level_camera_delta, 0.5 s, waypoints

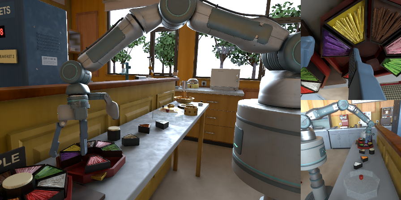R -211 255 546, 12 97 -23, 88 1 48, 68. Base. Camera 309, 0 15 99, 100 -3 0

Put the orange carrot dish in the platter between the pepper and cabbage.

R532472537496509500500 B500500500
